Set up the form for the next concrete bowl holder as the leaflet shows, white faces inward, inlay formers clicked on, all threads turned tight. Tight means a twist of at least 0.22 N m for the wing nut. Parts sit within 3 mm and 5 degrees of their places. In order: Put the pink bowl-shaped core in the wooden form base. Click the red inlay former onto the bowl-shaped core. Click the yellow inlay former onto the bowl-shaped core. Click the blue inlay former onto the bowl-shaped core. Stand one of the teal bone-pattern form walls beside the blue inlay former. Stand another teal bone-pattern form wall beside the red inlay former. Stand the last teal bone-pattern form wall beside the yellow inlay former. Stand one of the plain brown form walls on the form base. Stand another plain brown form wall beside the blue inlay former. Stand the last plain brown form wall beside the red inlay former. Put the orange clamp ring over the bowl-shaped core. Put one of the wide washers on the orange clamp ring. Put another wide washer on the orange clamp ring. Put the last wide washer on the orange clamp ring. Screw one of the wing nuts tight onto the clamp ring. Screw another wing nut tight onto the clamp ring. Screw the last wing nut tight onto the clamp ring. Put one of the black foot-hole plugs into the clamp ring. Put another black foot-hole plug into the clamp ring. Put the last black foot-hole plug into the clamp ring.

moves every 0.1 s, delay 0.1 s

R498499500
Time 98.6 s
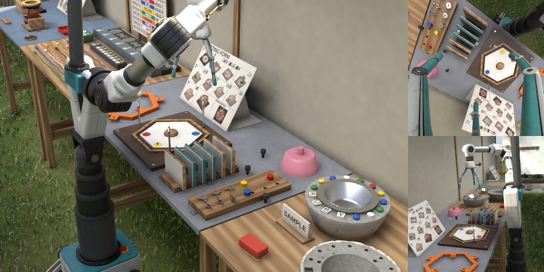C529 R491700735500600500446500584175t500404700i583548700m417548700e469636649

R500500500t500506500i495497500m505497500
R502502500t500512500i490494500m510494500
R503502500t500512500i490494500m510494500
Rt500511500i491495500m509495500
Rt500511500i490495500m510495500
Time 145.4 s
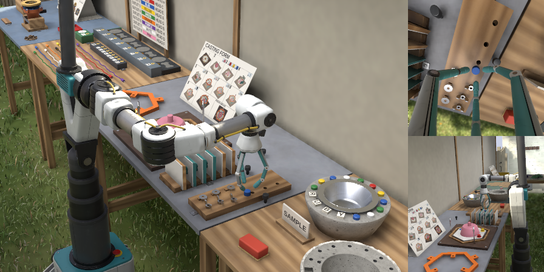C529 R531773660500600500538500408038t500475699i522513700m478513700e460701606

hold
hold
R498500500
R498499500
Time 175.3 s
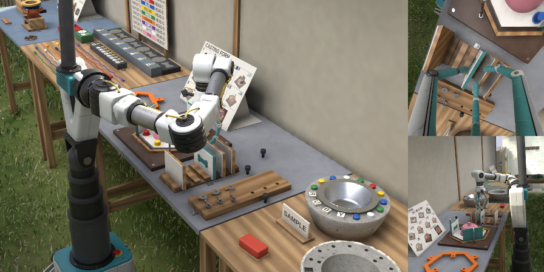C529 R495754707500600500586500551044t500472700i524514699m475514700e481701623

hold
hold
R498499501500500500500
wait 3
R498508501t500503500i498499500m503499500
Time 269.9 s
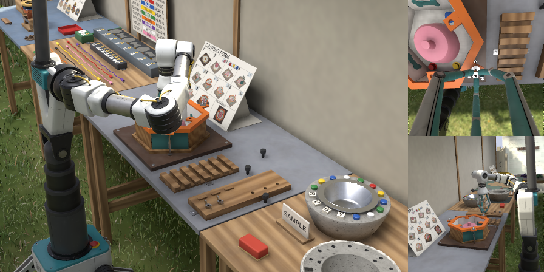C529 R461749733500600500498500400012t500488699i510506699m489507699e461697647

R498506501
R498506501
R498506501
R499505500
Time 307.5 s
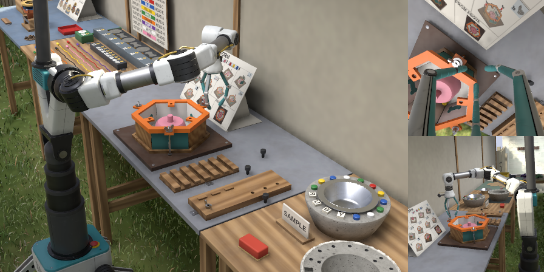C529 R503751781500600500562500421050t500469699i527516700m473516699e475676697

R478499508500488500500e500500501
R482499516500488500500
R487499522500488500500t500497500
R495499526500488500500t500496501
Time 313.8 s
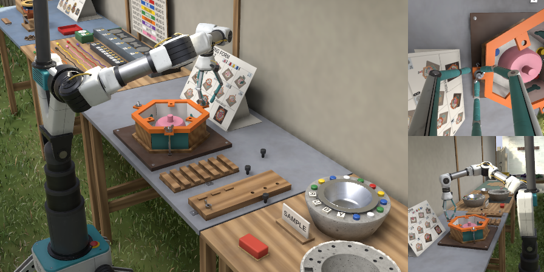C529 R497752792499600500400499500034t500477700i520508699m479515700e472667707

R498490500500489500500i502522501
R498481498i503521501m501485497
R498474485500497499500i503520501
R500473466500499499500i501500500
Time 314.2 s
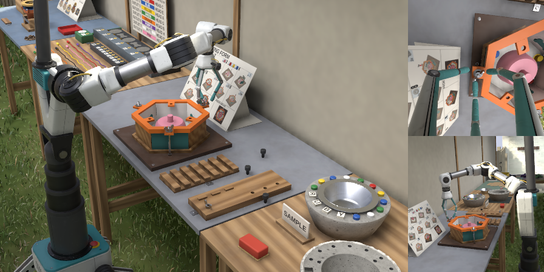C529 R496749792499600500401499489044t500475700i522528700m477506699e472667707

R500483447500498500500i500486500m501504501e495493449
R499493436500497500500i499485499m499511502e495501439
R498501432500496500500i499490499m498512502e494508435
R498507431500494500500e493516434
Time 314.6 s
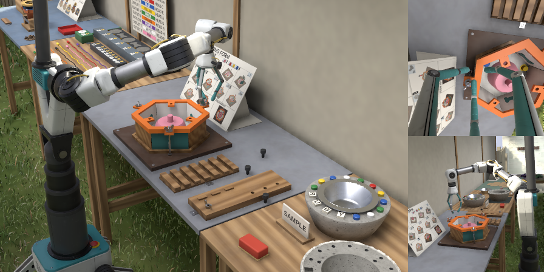C529 R497744775500600500401500486037t500475700i523515700m479508699e470664693

R498509432499493500500e493526435
R498511431499493500500i499499500
R498511431499493500500
R498511431499493500500
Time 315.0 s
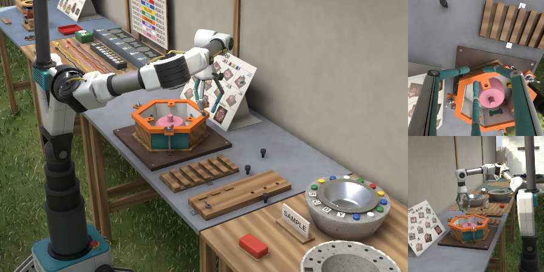C529 R497747752500600500402500479038t500475700i522513699m478512699e468670671

R498510432499493500500
R498511432499492500500
R498511432499492500500
R498511432499493500500
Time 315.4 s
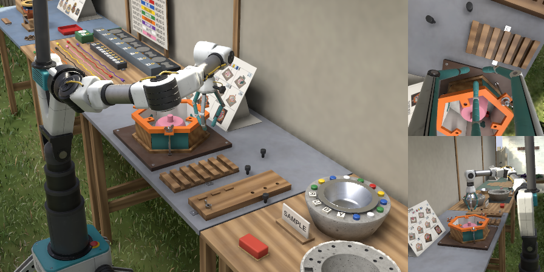C529 R497751730500600500404500471038t500475700i522513699m478512699e461680651

R498511432499493500500
R498511431499493500500
R498511431499492500500
R498511432500493500500
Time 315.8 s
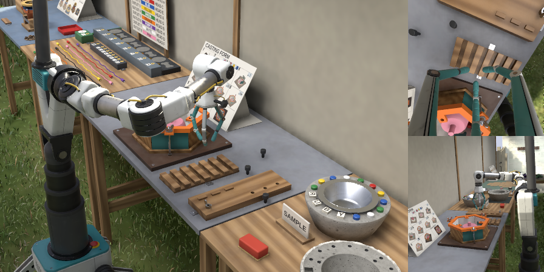C529 R496755707500600500407500463038t500475700i522513699m478512699e450693634

R498512432499493500500
R499512432499493500500
R499512431499493500500
R498513432499493500500
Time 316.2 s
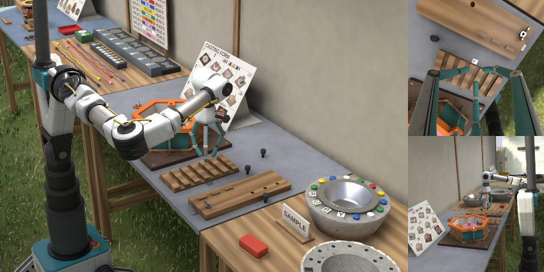C529 R496760684500600501410501455038t500475700i522513699m478512699e437707623

R498513432499493500500e462523481
R498513432499494500500e462512482
R498514432499495500500e463502483
R498514433499496499500e465499485
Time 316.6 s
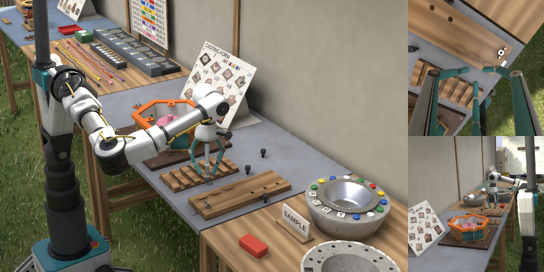C529 R496764662500600501414500449038t500475700i522513699m478512699e424715617

R498514442
R499514455
R499510472
hold
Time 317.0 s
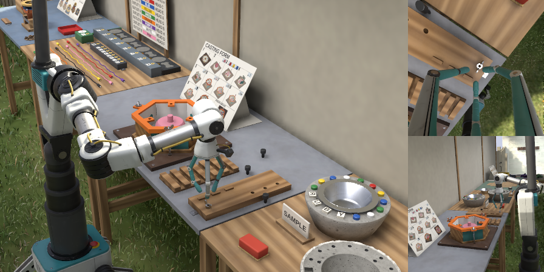C529 R496770644500600500416500446038t500475700i522513699m478512699e414715613

hold
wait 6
R499499501
hold
hold
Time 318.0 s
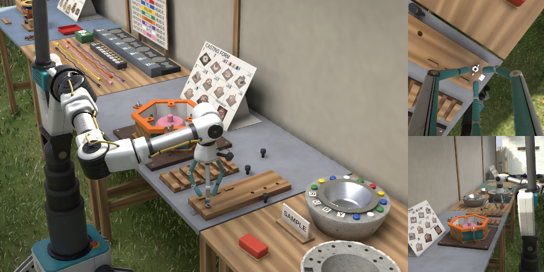C529 R496771641501600500416500446038t500475700i522513699m478512699e413716612

hold
R500507501500499500500
R501515501
R501522501500499501500
R500523500e499503500
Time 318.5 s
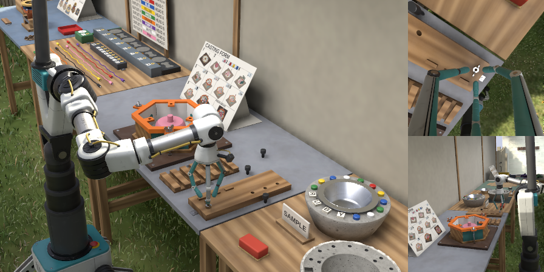C529 R496773642500600500416500446038t500475700i522513699m478512699e413715612

R499517500
hold
hold
hold
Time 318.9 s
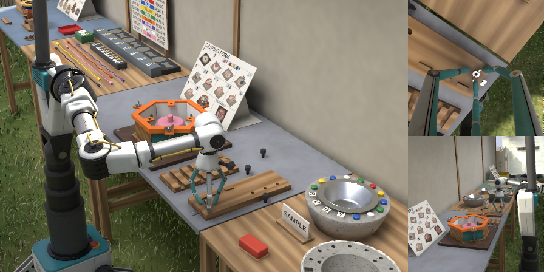C529 R497779641499600500416499445038t500475700i522513699m478512699e413716612

hold
Rt500503500i498499500m502499500
Rt500505500i496498500m504498500
Rt500505500i496498500
Rt500505500i496498500m504498500
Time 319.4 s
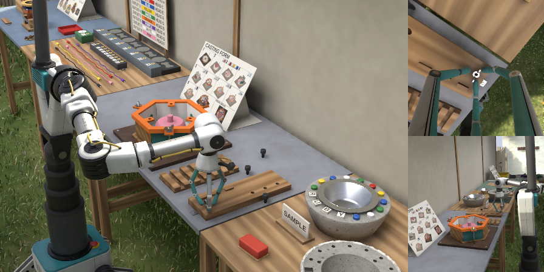C529 R497779641500600500416500445031t500479700i519511699m481511699e413716612

Rt500505500i496497500m504498500
Rt500505500
Rt500505500i496498500m503498500
Rt500505500i496498500m503498500
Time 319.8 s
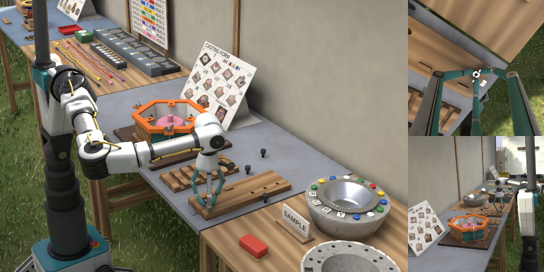C529 R497779641500600500416500445020t500485700i515509699m485509699e413716612

Rt500505500i496498500m503498500
Rt500500499i496497500m499500500
Ri496497500
Rt500500499i495496499m499500500
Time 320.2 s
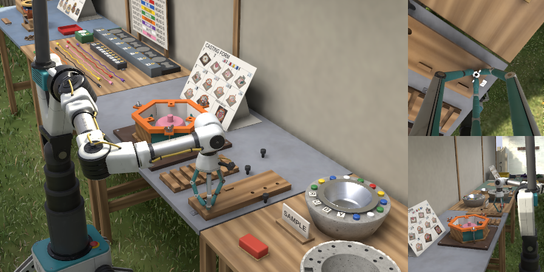C529 R497779641500600500416500445017t500486700i512508700m486508699e413716612

Rt500505499i498498499m504498499
Rt500509498i494496497m510495497
R498497501i494496497m510494497
R497489502t500509497i491494496m510492496
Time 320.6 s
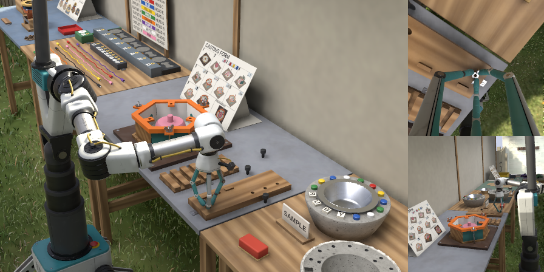C529 R497779641500600500416500445013t500488699i509506699m487509699e413716612

R494479506t500510496i489493495m512490495
R484471519t500511496i488492495m513490495
R472468534i489493495
R463470546m513489494e493488496
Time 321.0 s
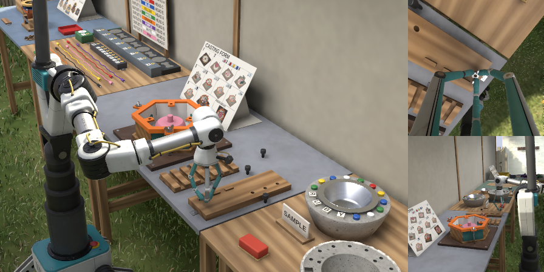C529 R494773645500600500416500446012t500489699i508506699m487508699e412716612

R459473553e494486496
R458476556t500512496i488492495m515488494
R458479558t500514495i486490493m517487492
R458480559t500515494i484489492m519486491
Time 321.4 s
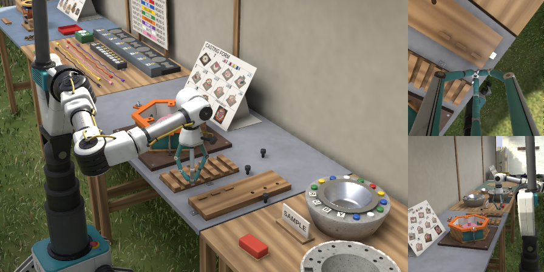C529 R482765662500600499416500445012t500489699i508506698m487508699e411712611

R459481559
R459482560i484490493m519485491
R461483561
R462483561
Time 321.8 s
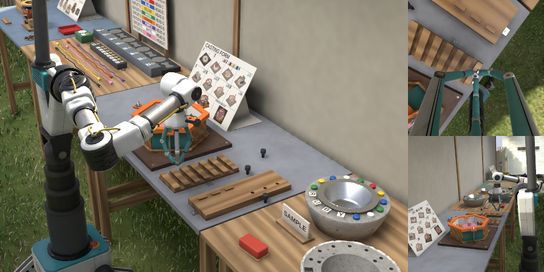C529 R469759681500600499416500445011t500489698i507505698m487507699e416709613

R463483562
R464484563
R464484564
R466485564
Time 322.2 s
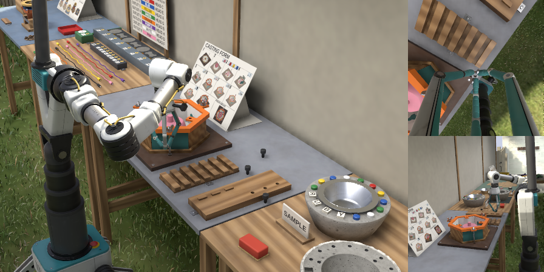C529 R458754702500600499416500445011t500489698i507505698m486507699e430704619

R466485564t500513496i488491495m517486492
R468485565t500511496i490492496m515487493
R468485566501500500500t500510497i492493497m513488494
R470486566
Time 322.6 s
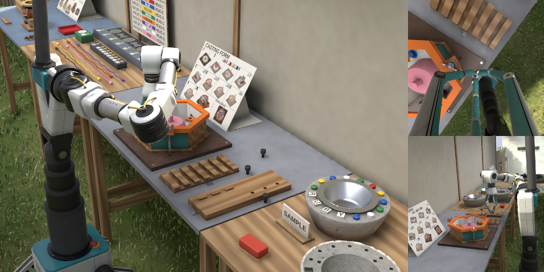C529 R446749725500600499416500445012t500488699i508505698m486507699e456696641

R471486567m513489494e542468571
R472487567e536467573
R473488568e529467576
R474489568t500512496e523474578
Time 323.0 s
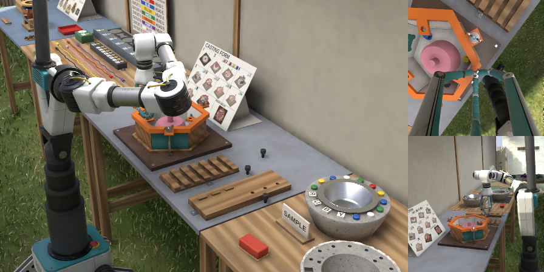C529 R439745745500600500416500445012t500488699i508505699m486507699e468688661

R475490569e517479580
R476492569e511482577
R477494570e505485576
R479498569e501490572
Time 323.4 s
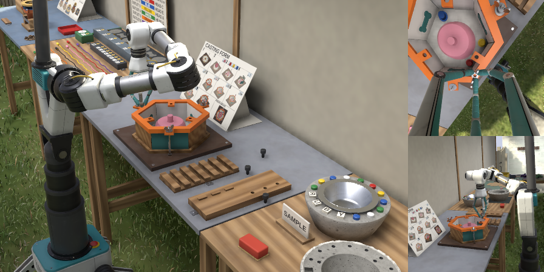C529 R431743767500600499416500445012t500488699i508505699m486507699e475680689

R481503567e497494568
R485510554e497499551
R489515538t500513495i490492495m515487493e498504534
R493512520t500515495i488491495m516485492e499507518
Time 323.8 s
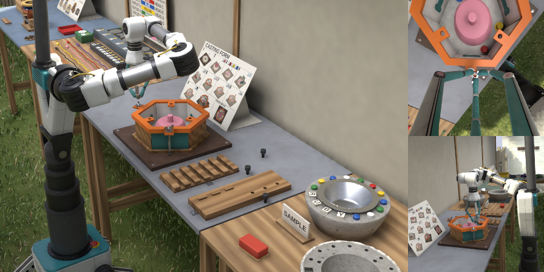C529 R426744788500600499416500445012t500488699i508505699m486507699e475676713

R496507508t500514496i490493496m515487493e501506505
Rt500512496i493494497m513488494
hold
hold
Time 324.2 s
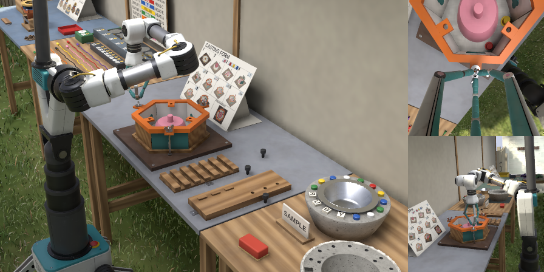C529 R425747791500600500416500445012t500488699i508505699m486506699e475677718

hold
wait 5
R499501500i494494498
R500503499
R501504498501500500500
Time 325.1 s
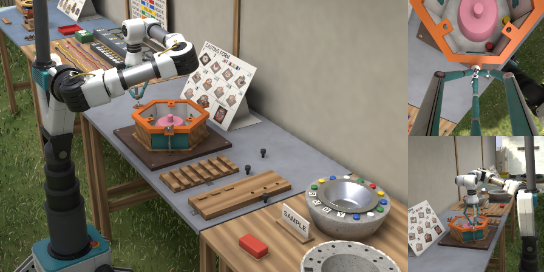C529 R425747791500600500416500445012t500488699i508505699m486506699e475677718

R501505498
R500505498
R499506499
R498507500500500499500i494493497
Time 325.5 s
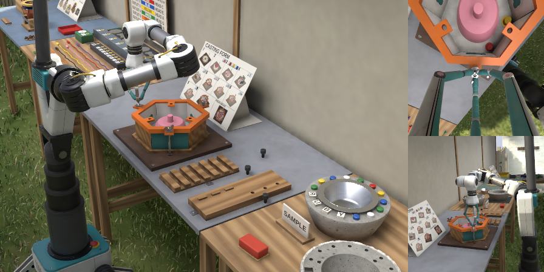C529 R426749791500600501416501445012t500488699i508505699m486506699e475679717

R498507501
R498507501
R499506501
R499504500
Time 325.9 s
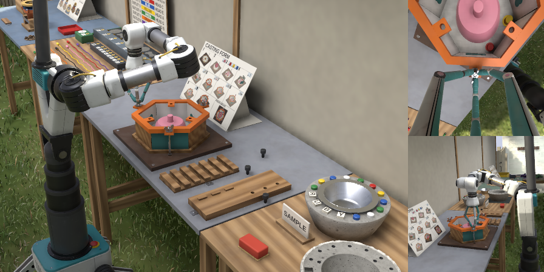C529 R426751791501600501416501445012t500487699i508505699m486506699e476680717

hold
Rt499513495i493492496m514488493
Rt499515495i491491495m516486492
Rt499516494i489490494m518485491
Rt499517494i488489494m519484491
Rt500508497i494494497m510492496
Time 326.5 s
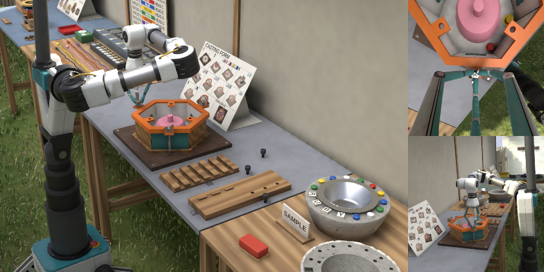C529 R426752791501600501416501445013t500487699i508505699m486507699e476680717

Rt500499500i500500501m500500501
R499499500i501501500m499501500
Rt500499500i502501500m499501500
R496498495500499500500t500498500i502501500m498500500
R492495484499497500500t500497500i503501500m498501500
R488493476499495501500t500491500i510505500m492505500
R485494474499494501500t500485500i515508500m488508500
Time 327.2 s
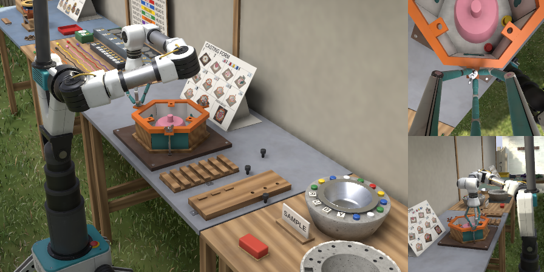C529 R425752788501600501417501444021t500481699i511507699m483508699e476680716

R483497478499493500500t500485499i514508500
R480499485499493500500t500490499m496503500
R478499494499493500500
R477499502499493500500t500502499
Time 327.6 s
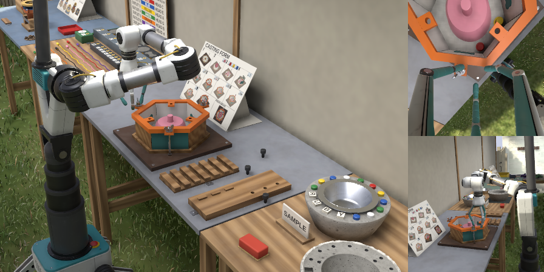C529 R420751781500600500422500438056t500460699i526515699m472515699e476680713

R480499510500493500500t500506499
R485499517500493500500t500507500
R492499521500493500500t500508500
R500499523500493500500t500506500
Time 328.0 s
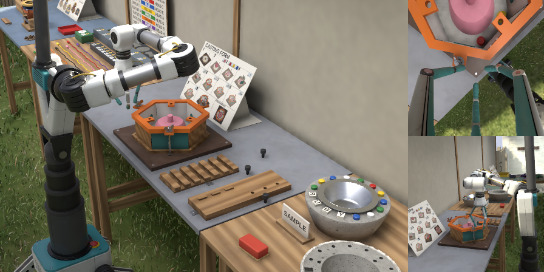C529 R414751785500600500427500431050t500468699i527515699m473515699e475679721

R509500521500493500500t500502500
R517500515500493500500t500500501
R521500507501493500500t500497501e505506485
R524499499501493500500t500495502e506505477
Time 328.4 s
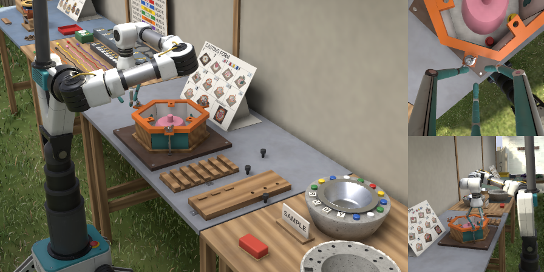C529 R418751790500600499432500427047t500474698i527515699m473515699e474680723

R522499491501494500500t500494501e507504472
R517499484500494500500t500495501
R510500478500494500500t500496500
R502500476500493499500t500498500
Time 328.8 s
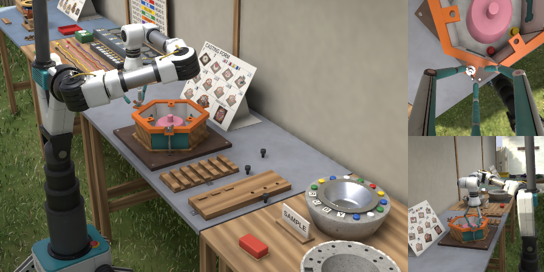C529 R425751787500600500438500422051t500467700i527515699m473515699e476681716

R493499477500493499500t500501500
R486499481499493499500
R480499488499494500500t500505500
R478499496499494500500
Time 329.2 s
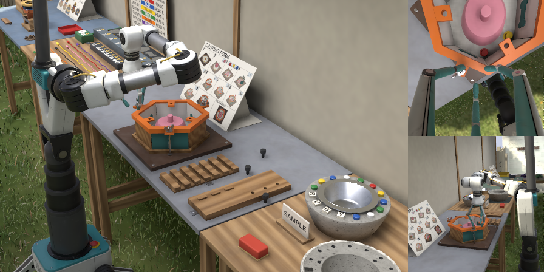C529 R423751780500600501444501417054t500463700i527515699m473515699e477682710

R478499504500493500500t500507499
R481499513500493500500t500506499
R487499519500493500500
R495499523500493500500
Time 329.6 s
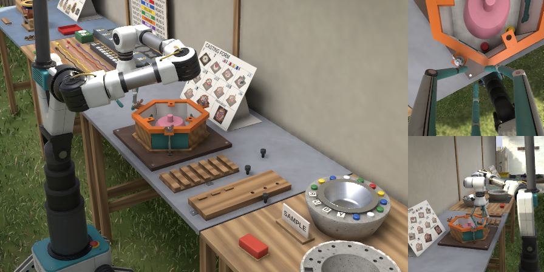C529 R417751781500600500450500413048t500471699i527515699m473515699e476681715

R504500522500493500500t500499500
R512500519500493500500t500497500
R518500513500493500500t500495500
R523499506500493500500t500494501
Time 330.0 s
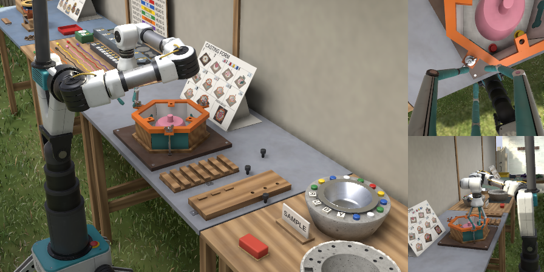C529 R420751788500600500458500409047t500473699i527515699m473515699e476683720

R524499497500494500500t500493501
R521499489500494500500
R516499482500494500500
R509499478500493499500
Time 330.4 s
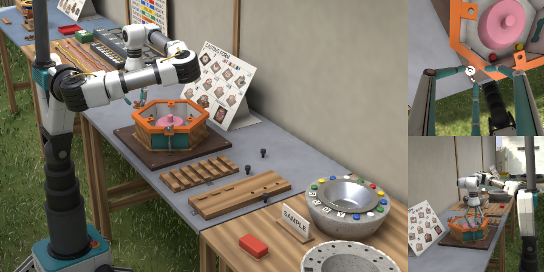C529 R427751786500600500465500406052t500465700i527515699m473515699e477685713

R500499477500493499500e502500476
R492500478500493499500t500503500
R484500483500494500500t500504500
R479500490500494500500t500506499
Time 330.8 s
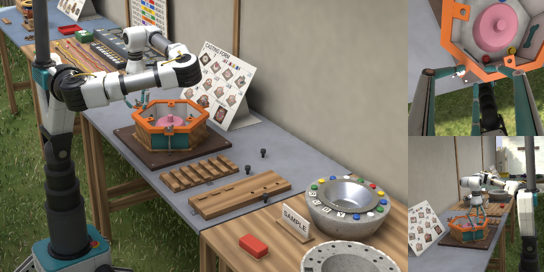C529 R427751780500600500472500404053t500463700i527515699m473515699e478685708

R478499499500493500500t500506499
R478499508499493500500t500506499
R483499515499493500500
R489499521500493500500
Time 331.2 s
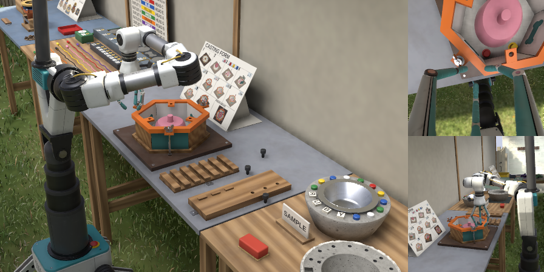C529 R421751779500600500479500402048t500471699i527515699m473515699e477684711

R498499523500493500500
R506499522500493500500t500497501
R514499518500493500500t500495501
R520499512501494500500t500493501
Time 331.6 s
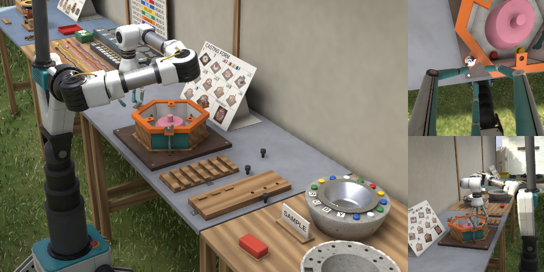C529 R421751787500600499488500401047t500473699i527515699m473515699e476684719

R523499504501494500500t500493501
R524499495500494500500t500494501
R520499488500493500500
R515500482500493500500
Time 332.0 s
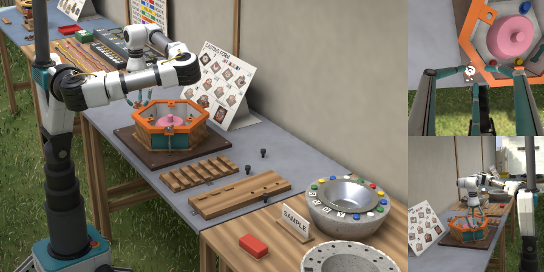C529 R428751787500600500494500400052t500465700i527515699m473515699e477686715

R506500478500493499500t500502499
R498500477500494499500
R490499481500494499500t500505499e500498486
R483499486500494500500t500506499e500498493
